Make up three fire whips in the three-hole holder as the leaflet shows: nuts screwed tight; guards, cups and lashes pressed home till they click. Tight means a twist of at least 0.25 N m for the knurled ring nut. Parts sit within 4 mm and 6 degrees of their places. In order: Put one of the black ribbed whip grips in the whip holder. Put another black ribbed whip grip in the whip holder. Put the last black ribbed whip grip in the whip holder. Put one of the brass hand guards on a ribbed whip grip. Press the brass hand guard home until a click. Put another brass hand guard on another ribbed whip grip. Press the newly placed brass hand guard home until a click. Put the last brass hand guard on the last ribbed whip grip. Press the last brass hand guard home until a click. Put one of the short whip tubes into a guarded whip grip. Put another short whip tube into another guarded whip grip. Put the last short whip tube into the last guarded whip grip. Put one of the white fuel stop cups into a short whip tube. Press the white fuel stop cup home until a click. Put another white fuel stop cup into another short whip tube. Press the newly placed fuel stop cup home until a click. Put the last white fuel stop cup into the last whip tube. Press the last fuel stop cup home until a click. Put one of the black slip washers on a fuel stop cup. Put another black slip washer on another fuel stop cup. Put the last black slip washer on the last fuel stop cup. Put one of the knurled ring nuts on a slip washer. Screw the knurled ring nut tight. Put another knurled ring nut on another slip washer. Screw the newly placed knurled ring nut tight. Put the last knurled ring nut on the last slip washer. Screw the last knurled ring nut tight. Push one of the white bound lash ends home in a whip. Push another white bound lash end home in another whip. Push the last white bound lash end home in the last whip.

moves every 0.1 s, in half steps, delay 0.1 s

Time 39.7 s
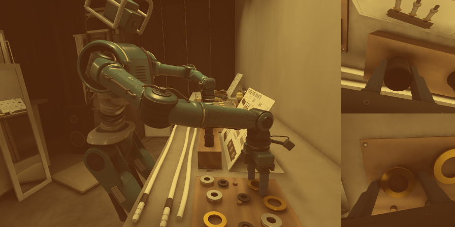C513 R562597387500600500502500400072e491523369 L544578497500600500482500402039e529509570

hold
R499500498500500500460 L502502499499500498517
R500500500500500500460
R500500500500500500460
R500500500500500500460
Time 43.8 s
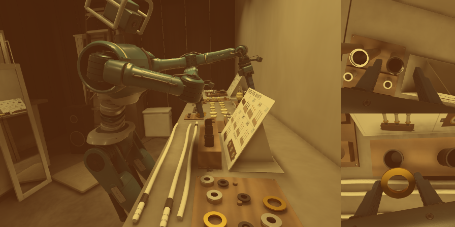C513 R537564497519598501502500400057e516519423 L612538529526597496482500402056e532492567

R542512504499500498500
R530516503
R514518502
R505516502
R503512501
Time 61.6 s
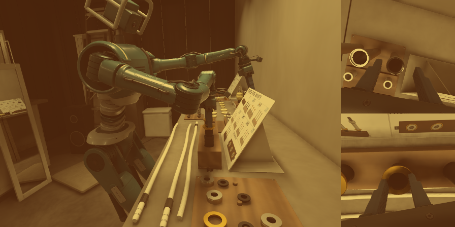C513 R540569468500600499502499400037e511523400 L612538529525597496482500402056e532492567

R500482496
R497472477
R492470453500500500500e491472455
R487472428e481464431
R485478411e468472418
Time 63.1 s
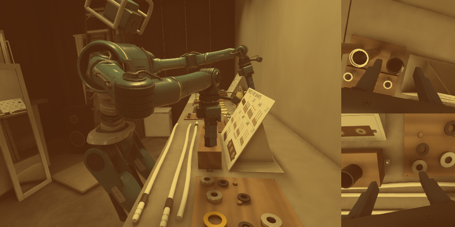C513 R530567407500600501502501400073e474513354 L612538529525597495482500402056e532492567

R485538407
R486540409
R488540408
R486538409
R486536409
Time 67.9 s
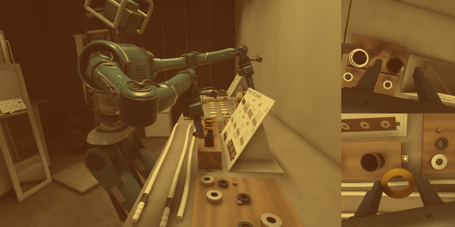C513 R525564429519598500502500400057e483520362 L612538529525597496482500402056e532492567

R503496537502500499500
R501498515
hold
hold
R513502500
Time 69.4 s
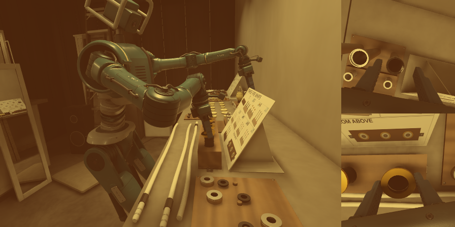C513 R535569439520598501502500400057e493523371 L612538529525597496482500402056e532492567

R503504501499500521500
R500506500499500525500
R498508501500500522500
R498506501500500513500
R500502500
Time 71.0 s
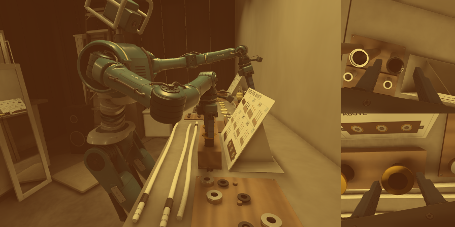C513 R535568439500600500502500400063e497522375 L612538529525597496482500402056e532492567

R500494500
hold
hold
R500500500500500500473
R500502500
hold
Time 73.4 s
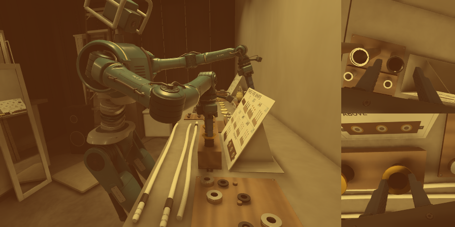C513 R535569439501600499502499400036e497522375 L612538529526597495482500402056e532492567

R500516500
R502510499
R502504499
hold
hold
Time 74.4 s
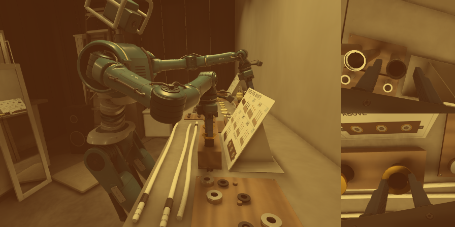C513 R535569439500600499502499400036e497522375 L613545529525597495482500402056e532495567

L501528502
L500514500
hold
hold
R500504500500500500518 L502500499500500500460
L502500499500500500460
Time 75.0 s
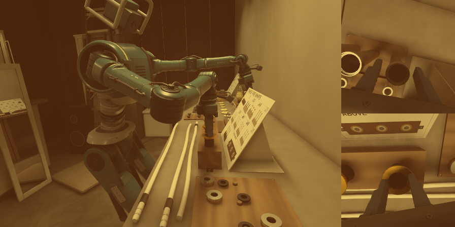C513 R535569439500600499502499400036e497522375 L613550530526597495482500402056e532497567

L500500500500500500460
L500500500500500500460
L500502500500500500490
L500502500500500500490
R500502500 L500498500500500500490
R500494500 L500484500
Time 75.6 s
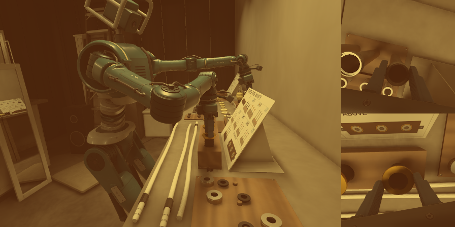C513 R535569439500600499502499400054e497522375 L613550530526597495482500402038e532497567

R501484497 L500466500
R500472482502504499500 L499450498
R498468461500510500500 L496444500
R501478435500512500500 L477446503
R501492417500510500500 L452450506
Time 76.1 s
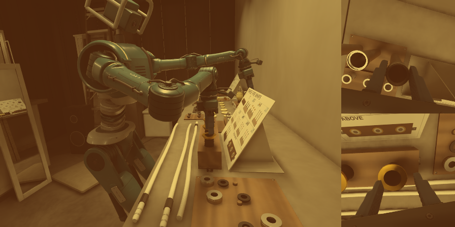C513 R535563434500600500498500400054e495520372 L613541530526597495482500402038e532493567

R500510411500510500500 L428450507e467476559
R500526411500510500500 L414446502498500501500e460474563
R499538413500508500500 L407446497497500504500
R500544415500506500500 L407448488497500504500
R501548417500506500500 L409452474496502502500
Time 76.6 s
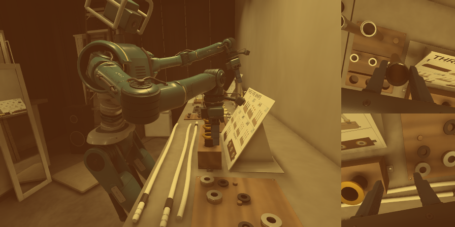C513 R535567410500600500489500401054e481517359 L593526531526596495482499402038e523487582

R501550421500506500500 L410458458495502503500
R501552426 L417466441495500503500
R502548432500504500500 L426476427495500503500
R503536447 L434484417495500503500
R501524466 L438490410495500503500
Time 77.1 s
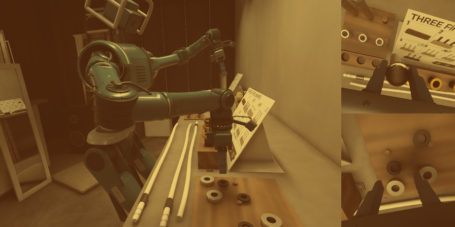C513 R535581389500600500485500401054e470518354 L570515518525596490482495402038e519484585

R498512483 L443494408494500501500e528484457
L447498406494500501500e529480450
R500500500 L448502405494500501500
L448502405494500501500
L448502405494500501500
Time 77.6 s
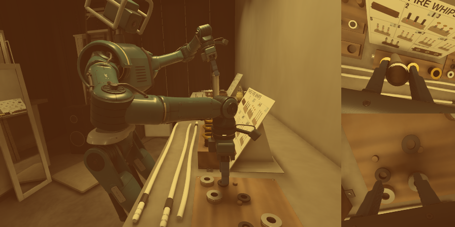C513 R535584384500600500484500401054e468518353 L553514490524596484482488402038e529479569

L448504405494500501500
L448504405494500501500
L447504408494500501500
L447504410
L448504414496500500500
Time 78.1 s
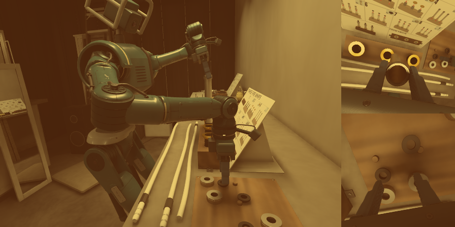C513 R535584384500600500484500401054e468518353 L540515466523595480483483403038e534476551

L458504429496500500500e501486435
L471502450
L485500474498502501500
hold
L500500500498500501500
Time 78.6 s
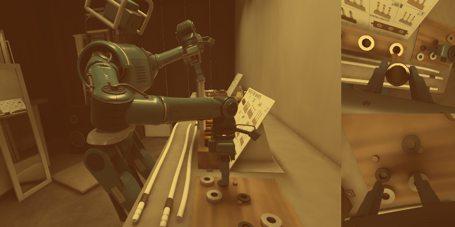C513 R535584384500600500484500401054e468518353 L530516449522595477482481403038e535473535

hold
hold
L513500498
L524502495
L530506492
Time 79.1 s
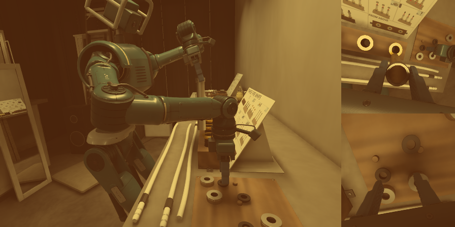C513 R535584384500600500484500401054e468518353 L531516449522595476482480404038e535474535

L529510490
L521512492
L512514496
L504516498
L500516500
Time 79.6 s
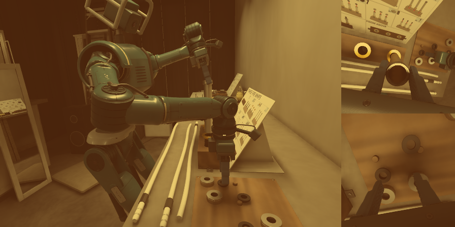C513 R535584384500600500484500401054e468518353 L537519447522595476482480404038e536476534

L499510503
L499506503
L500502504
L500500504
L500500496505500497500
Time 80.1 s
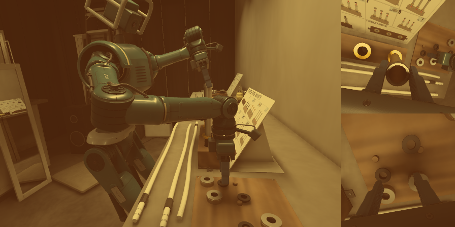C513 R535584384500600500484500401054e468518353 L537522447522595476482480404038e536478535

L496502484512500496500
L496504475516500496500
L496506475516500496500
L496506475514500497500
L496506475514500497500
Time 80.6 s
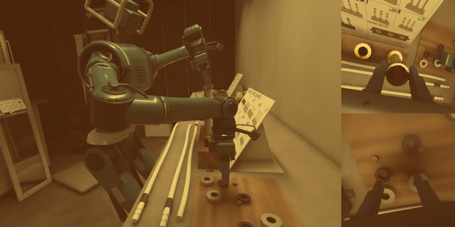C513 R535584384500600500484500401054e468518353 L536523443524596486482490402038e535476525

L496506478512500496500
L496506482508500498500
L498504492
hold
hold
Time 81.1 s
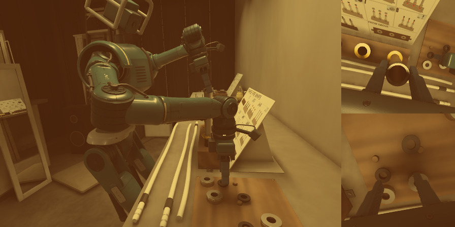C513 R535584384500600500484500401054e468518353 L535526438525597495482500402038e533475515

hold
L500518500
L500538500
L502554499
L502562499
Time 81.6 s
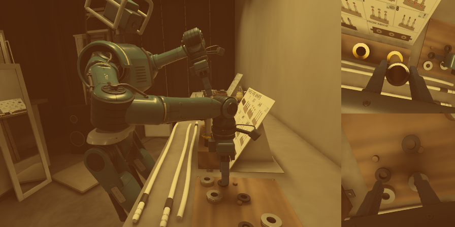C513 R535584384500600500484500401054e468518353 L535530438525597495482500402038e533477515

L500562500
L500554500
L500540500
L500526500
L500512500
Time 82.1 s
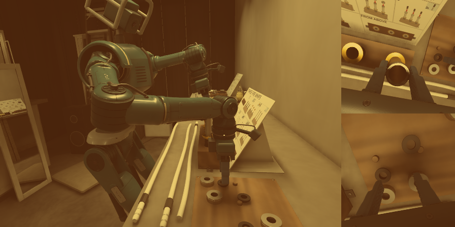C513 R535584384500600500484500401054e468518353 L535545438525597495482500402038e535485515

hold
hold
L500506500500500500518
hold
hold
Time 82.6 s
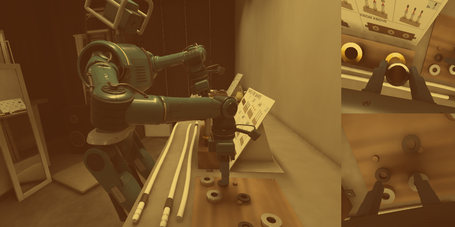C513 R535584384500600500484500401054e468518353 L535546438525597495482500402043e535485515

hold
L500486500
L500464500
L508450512
L520452532
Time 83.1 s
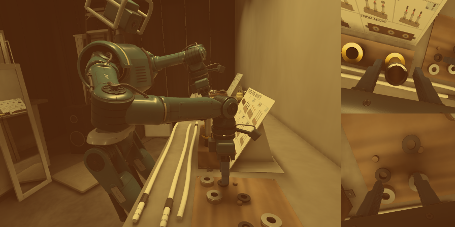C513 R535584384500600500484500401054e468518353 L535543437525597495482499402056e534484515

L535458552
L547460568
L553464579
L557470583
L557478583
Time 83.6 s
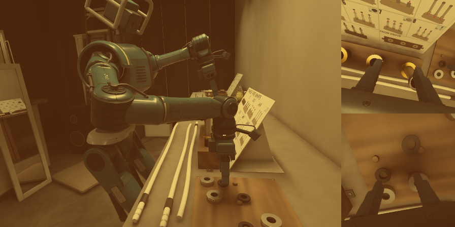C513 R535584384500600500484500401054e468518353 L546531453526597495482500402056e536478531

L557482583501500502500
L558486585
L559492587
L559498587e484502571
L558500585
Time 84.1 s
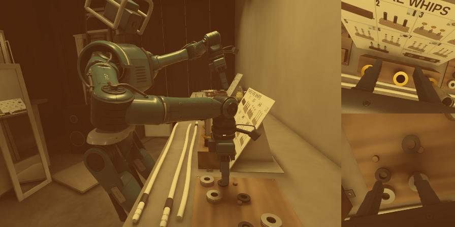C513 R535584384500600500484500401054e468518353 L564527479525597495482500402056e533479557

L558502585
L558508585
L561512586
L560514584500500500500
L560516584
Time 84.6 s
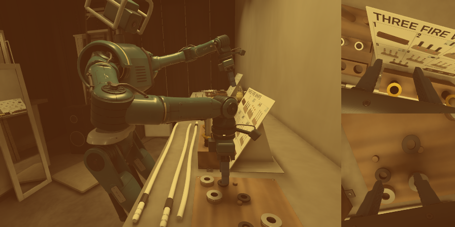C513 R535584384500600500484500401054e468518353 L579528500525597496482500402056e529482570

L561518583
L561520582
L562518581499500498500
L562518581
L564518580
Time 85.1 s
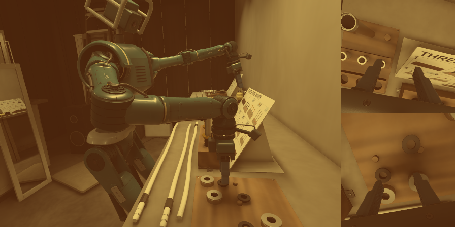C513 R535584384500600500484500401054e468518353 L596534524525597495482500402056e526487577

L565518577
L565514573
L554508560
L538506541
L521502521
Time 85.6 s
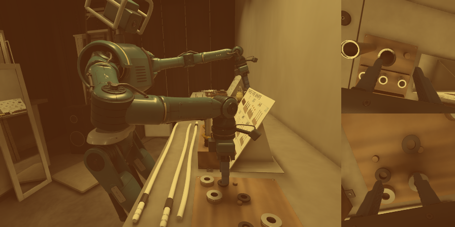C513 R535584384500600500484500401054e468518353 L613538544525597495482500402056e528490573

L510500506
L503498501
hold
hold
L502526504
L504552504
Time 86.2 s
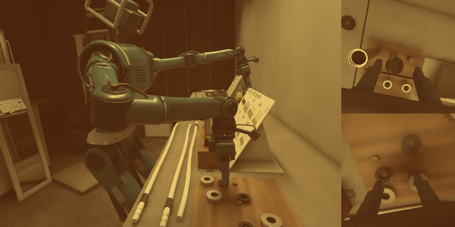C513 R535584384500600500484500401054e468518353 L616539547525597495482500402056e529491571

L504556504
L504542503
L501524502
hold
hold
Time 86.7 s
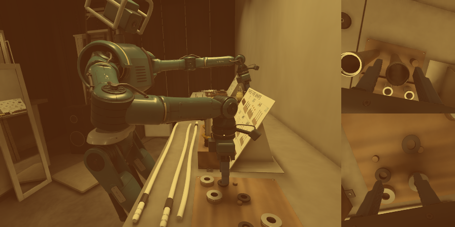C513 R535584384500600500484500401054e468518353 L616550548525597495482500402056e530496571

hold
L500500500500500500460
L500500500500500500460
L500500500500500500460
L500500500500500500460
L500500500500500500490
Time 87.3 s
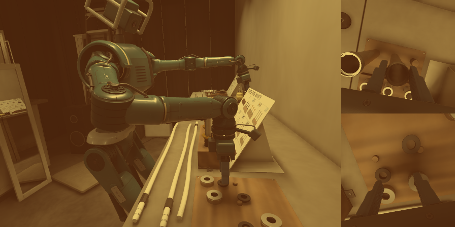C513 R535584384500600500484500401054e468518353 L616550548525597495482500402038e530496571

L500500500500500500490
L500490500500500500490
L500474500
L499458498
L497446499
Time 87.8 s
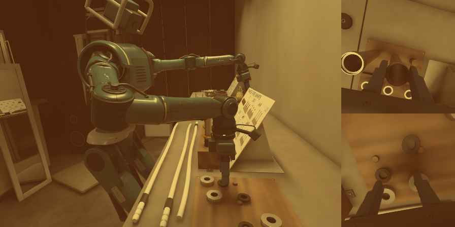C513 R535584384500600500484500401054e468518353 L616547548525597496482500402038e530494571

L486446494e492468511
Re502494499 L468454485
L445460474498500501500
L429460464
L419460458
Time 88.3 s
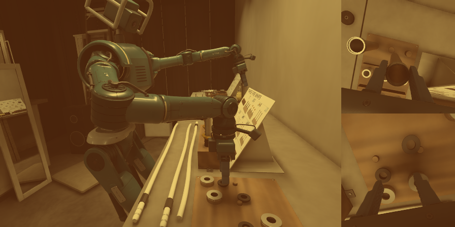C513 R535584384500600500484500401054e468517353 L608534544526597495482500402038e526487577

L417460454498500501500
L418462451
L419466449
L420468446497500504500
L421470443
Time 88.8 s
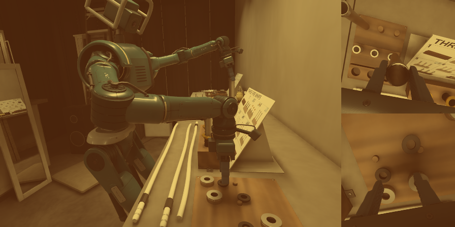C513 R535584384500600500484500401054e468517353 L583522529525597494482499402038e518483587

L422472438496500502500
L423474435496500500500
L424476433496500502500
L427480429495500503500
L430486426494500501500
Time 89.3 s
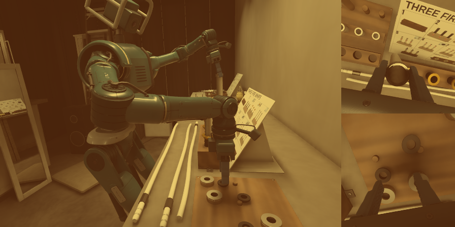C513 R535584384500600500484500401054e468517353 L564516514525597491482495402038e518480586

L431490425492500502500
L434494421492500502500
L438498419492500502500e523480457
L439504418490500503500e523480453
L441508422488500504500
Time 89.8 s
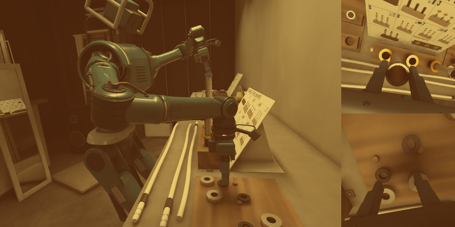C513 R535584384500600500484500401054e468518353 L545515492524596484483488402038e524476576

L449508434490500503500
R500500500 L465506453492500502500
L480502472494502501500
L490500489
hold
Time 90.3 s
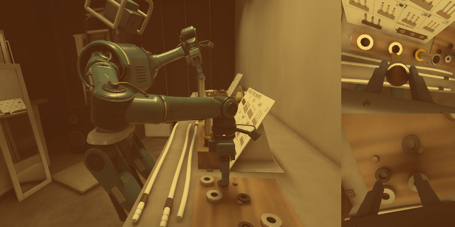C513 R535584384500600500484500401054e468518353 L535516478522595476482480404038e528474566

hold
hold
L514502497
L526504494
L532508493
L532510493
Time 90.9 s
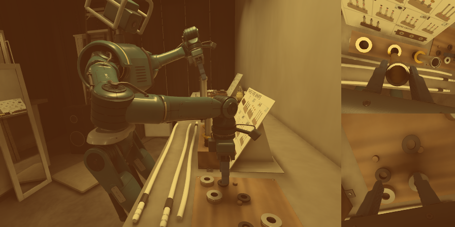C513 R535584384500600500484500401054e468518353 L538517477522595476482480404038e529474566

L522512496
L512514496
L504516498
L500516500
L499510503
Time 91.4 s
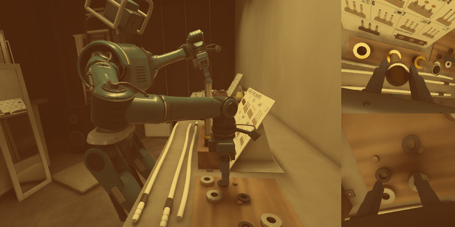C513 R535584384500600500484500401054e468518353 L543521476522595476482480404038e530477565

L499506503
L500502504
L500502504502498499500
L500502496505498497500
L499502485512500496500
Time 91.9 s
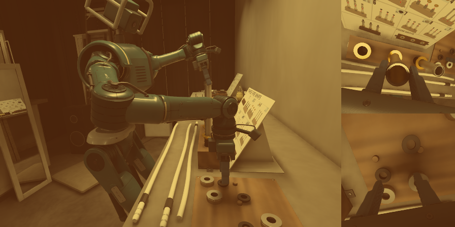C513 R535584384500600500484500401054e468518353 L543523477522595477483480404038e530478566

L497504477516500496500
L496506475516500496500
L496506473516500496500
L496506473514500497500e506480445
L496506478512500496500
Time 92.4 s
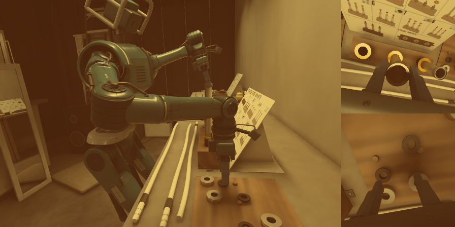C513 R535584384500600500484500401054e468518353 L542525470524596490482495402038e533474553

L496506484508500498500
L498504492
hold
L500500500
hold
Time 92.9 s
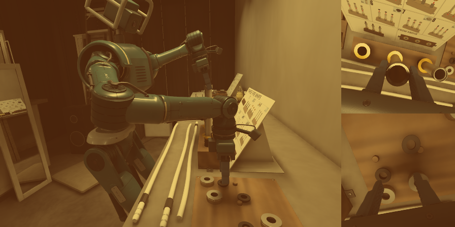C513 R535584384500600500484500401054e468518353 L541526467525597495482500402038e534472546

L500502500
L500518500
L500536500
L500554500
L500562500
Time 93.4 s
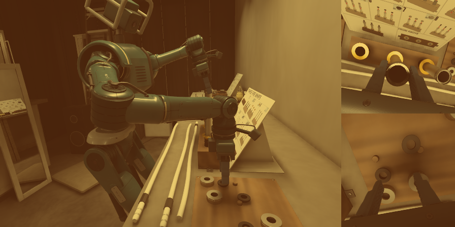C513 R535584384500600500484500401054e468518353 L541532467525597495482500402038e535474546

L500560500
L500552500
L501540502
L500526500
L500512500
